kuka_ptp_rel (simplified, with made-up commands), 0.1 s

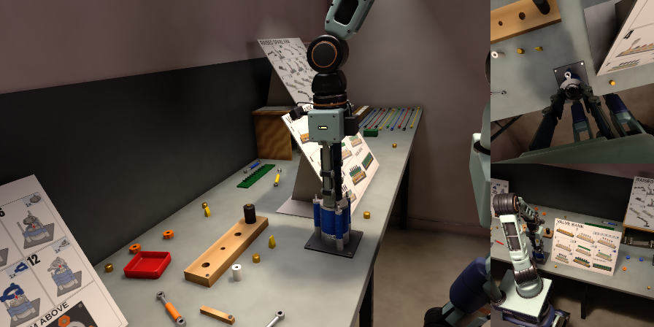R joints -36 16 -22 136 12 30 4, 347 86 118, 0 0 -100, -1 -100 0, 36. Torso joints 392. Base. Camera 167 706 411, 50 -80 -31, -86 -49 -12

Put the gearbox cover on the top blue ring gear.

GRIP(51.2)
